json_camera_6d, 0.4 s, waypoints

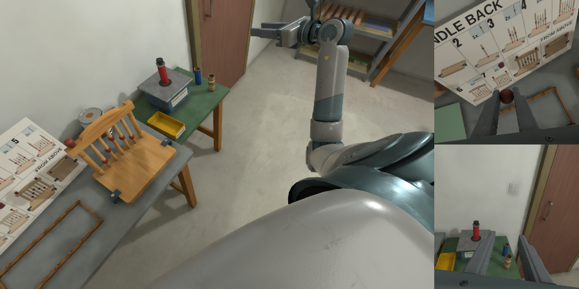R 147 -400 698, -64 -42 65, 75 -55 38, 44. L -693 202 576, -22 32 92, 75 -54 37, 26. Base. Camera 807, 0 -56 -83
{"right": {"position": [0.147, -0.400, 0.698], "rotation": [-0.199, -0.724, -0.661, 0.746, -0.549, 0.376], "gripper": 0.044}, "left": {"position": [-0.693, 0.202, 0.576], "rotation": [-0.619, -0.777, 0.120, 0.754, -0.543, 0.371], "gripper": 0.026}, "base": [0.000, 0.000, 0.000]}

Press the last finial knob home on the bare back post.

{"right": {"position": [0.147, -0.400, 0.698], "rotation": [-0.198, -0.724, -0.660, 0.746, -0.549, 0.378], "gripper": 0.044}, "left": {"position": [-0.637, 0.039, 0.620], "rotation": [-0.349, -0.913, 0.213, 0.929, -0.306, 0.210], "gripper": 0.016}, "base": [0.000, 0.000, 0.000]}
